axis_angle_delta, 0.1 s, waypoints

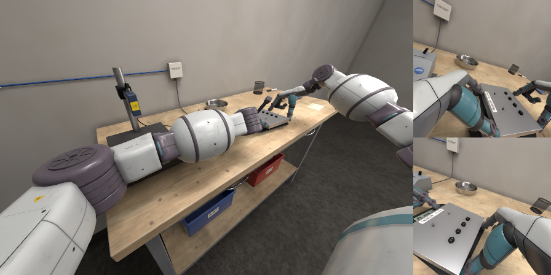R 597 -820 36, 1 26 -96, 100 -5 0, 77, tips 39 -10 153, 33 121 156, 9 54 93. L 607 -612 41, -5 -82 -56, -100 7 -1, 65, tips 31 1 155, 29 -114 157, 9 -54 93. Camera 247 -53 360, 67 -49 -55, -59 -81 0

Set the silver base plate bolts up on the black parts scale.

right position: -0.6 -0.8 2.0; rotation: 0.76 0.57 0.32 0.3; gripper: 7.6; thumb: 0.8 0.2 -0.1; index: 0.1 0.6 -0.3; middle: 0.0 0.0 0.1
left position: -0.2 1.4 2.0; rotation: -0.27 0.28 0.92 1.7; gripper: 6.0; thumb: 1.4 -0.7 0.0; index: -0.4 -0.9 -0.3; middle: 0.0 0.0 0.0
